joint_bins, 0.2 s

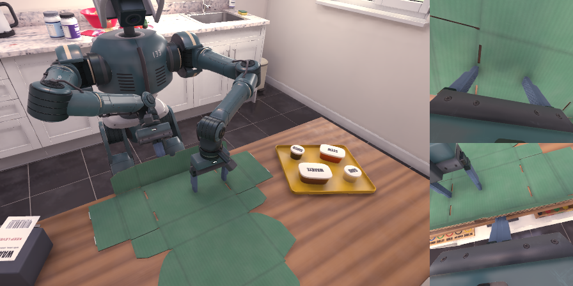R joints 102 15 -115 134 -135 93 -53, 383 -45 894, 71 -2 -70, -3 -100 0, 0. L joints 93 17 -101 77 -85 81 -122, 518 58 865, 0 0 -100, -2 -100 0, 96. Torso joints 334. Base. Camera 1015 -241 1473, -67 42 -61, 51 86 3

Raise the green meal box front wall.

133 136 129 115 130 114 111 1 128 128 128 128 128 128 128 223 128 128 128 128
